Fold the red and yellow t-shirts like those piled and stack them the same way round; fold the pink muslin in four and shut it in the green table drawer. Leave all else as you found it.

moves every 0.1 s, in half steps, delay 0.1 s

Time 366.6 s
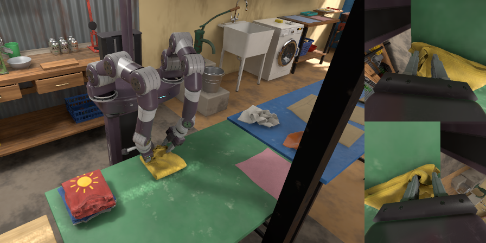C533 R467716501499588547446460574034e473597469 L491717522455588515554540426034e517597514

R497498503 L497500505
R495500503 L495500505
R495500505 L496498507
R494498508502500500500 L494498510
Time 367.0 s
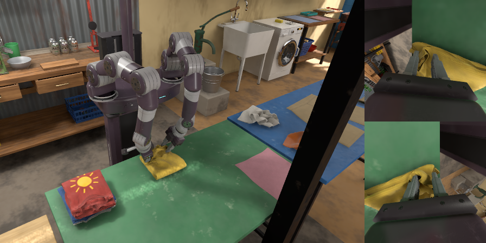C533 R466716501499588547446459574034e473597469 L490717523455588515554540426034e517597514

R490498511 L491500513
R486500518 L488500517
R483500525 L485498522
R482498527 L483498525
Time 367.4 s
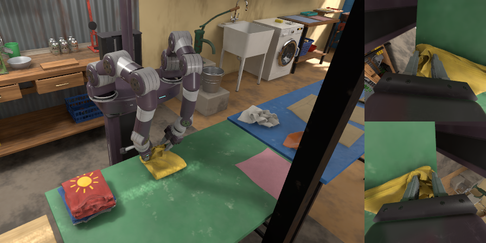C533 R464716504499588548446459573034e472597469 L488718526455588515554540426034e515597515

R483496523 L483498523
R486494518 L488494517500500502500
R489488513 L491488514
R490480509 L495480512
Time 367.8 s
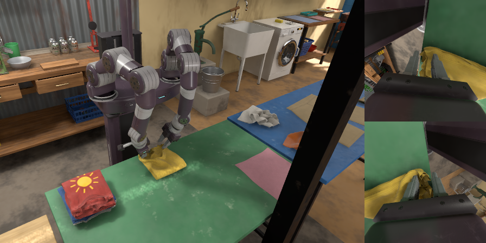C533 R461715508499588548446459573034e472598471 L485717530455588515554541426034e513597517

R492472508e487470513 L496472509
R497466503496498501500e485460522 L499466504499500496500
R501460496494498501500 L504460499501500494500
R510450481492498502500 L517450486500502492500
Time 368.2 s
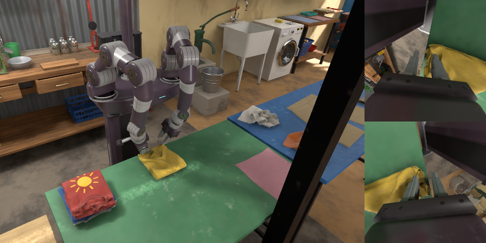C533 R460709509498589546445460574034e469591475 L485710531456589515555539426034e512591519

R519444469488496501500 L528444471497504488500
R527448459488496501500 L534448463497504486500
R532458453486496503500 L539458458499504486500
R540472443484496502500 L548472443496504484500
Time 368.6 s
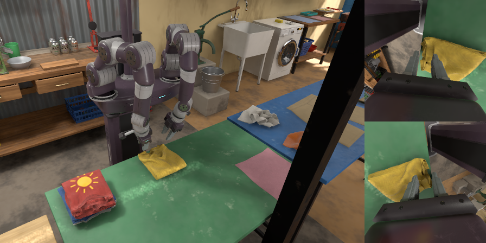C533 R464698501497592538444467576034e468577477 L491699524465593514557533424034e511577520

R550484434482496500500 L555484431496504483500
R555490429480496501500 L557490422495504479500
R557494431478498501500 L555492421493504479500
R551498440480498501500 L547498431493502481500
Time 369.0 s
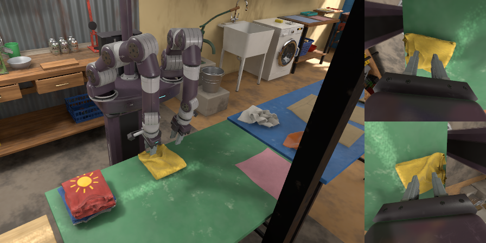C533 R476694486495597525442477578034e470570479 L504695509478597512558523422034e512571516

R542506453484498500500 L538506446494502483500
R534516461486498501500 L530516456497502486500
R529524468488498501500 L524524461497500488500
R523528476490500500500 L518528471496500491500
